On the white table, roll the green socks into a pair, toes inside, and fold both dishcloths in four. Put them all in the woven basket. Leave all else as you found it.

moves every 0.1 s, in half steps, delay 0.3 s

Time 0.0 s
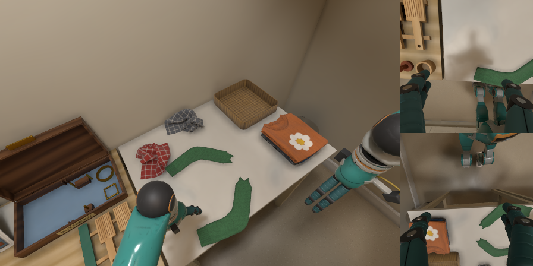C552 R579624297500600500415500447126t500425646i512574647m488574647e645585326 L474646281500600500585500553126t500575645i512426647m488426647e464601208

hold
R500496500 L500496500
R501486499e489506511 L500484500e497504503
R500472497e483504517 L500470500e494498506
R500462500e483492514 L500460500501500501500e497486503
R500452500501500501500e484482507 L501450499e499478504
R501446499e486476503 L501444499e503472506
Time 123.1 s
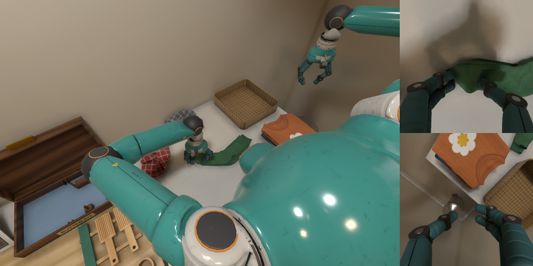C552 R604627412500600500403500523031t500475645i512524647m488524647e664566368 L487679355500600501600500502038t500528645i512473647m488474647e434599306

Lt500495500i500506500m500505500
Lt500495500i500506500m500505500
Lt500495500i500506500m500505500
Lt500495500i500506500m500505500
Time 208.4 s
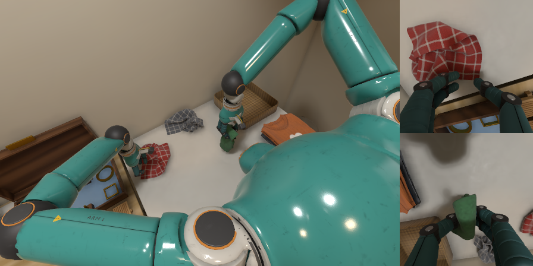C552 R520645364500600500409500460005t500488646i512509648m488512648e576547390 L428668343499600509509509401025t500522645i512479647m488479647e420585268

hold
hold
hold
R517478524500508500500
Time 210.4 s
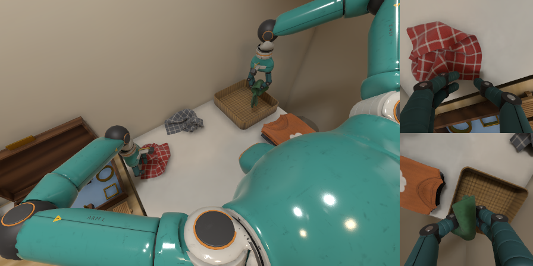C552 R556636422500600500425500566005t500488646i512508648m488512648e619552394 L428668343499600509509509401025t500522645i512479647m488479647e420585268

R504548546
R494550536
R487550533501500498500
R481550534497500498500
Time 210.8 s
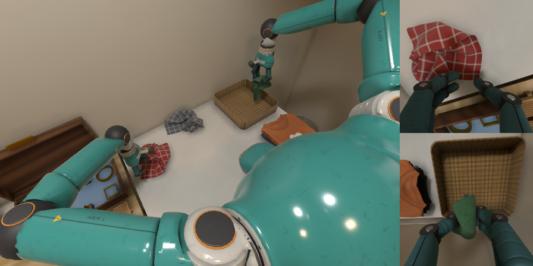C552 R562644438500600499447500585004t500488646i512508648m488512648e616558398 L428669343499600509509509401025t500522645i512479647m488479647e420585268

R478550534495500496500
R478550534495500496500e439546516
R478546534495500496500
R478544531498500499500
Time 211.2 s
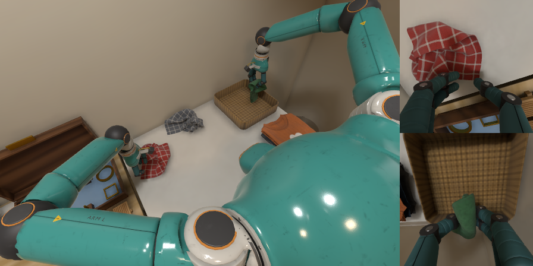C552 R559655445501600498447503585004t500488646i512508648m488512648e606568402 L428668343499600509509509401025t500522645i512479647m488479647e420585268

R482542526505500504500 L501502498
R491534518521500512500
R499526507534500519500
R507516495540500524500e563452491
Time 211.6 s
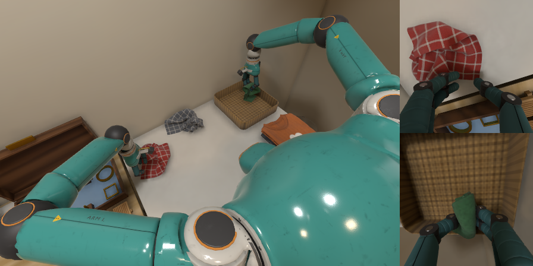C552 R554666453503600495447506585004t500488646i512508648m488512648e596578404 L428669343499600509509509401025t500522645i512479647m488479647e420585268

R510510487543500526500e555446488
R509508482539498525500e535452487
R506506482527498521500
R505504487520500516500
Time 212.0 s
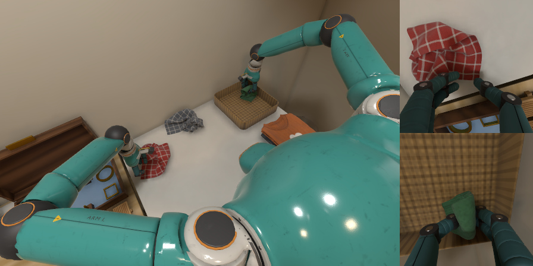C552 R554671454489597521449477583004t500488646i512508648m488512648e607570402 L429669343499600509509509401025t500522645i512479647m488479647e420585268

R505508487517500514500
R507508488519500512500
R507506491522500514500e575552495
R508506486526500518500e587570489
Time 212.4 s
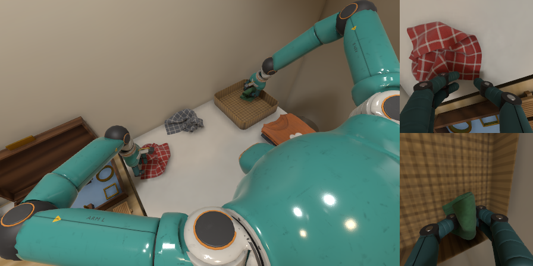C552 R555672451476589540453454575004t500489646i512508648m488512648e613567401 L428669343499600509509509401025t500522645i512479647m488479647e420585268

R514508483531500519500e588580482
R510504487525500514500m500488495e561560484
R504498498512500507500e526524493
R500500500
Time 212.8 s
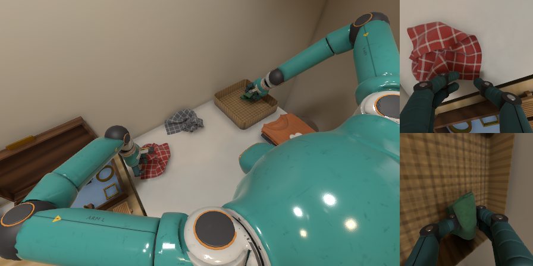C552 R557674448466577554459437566004t500489646i512508648m488512648e630581399 L428669343499600509509509401025t500522645i512479647m488479647e420585268

hold
hold
hold
hold
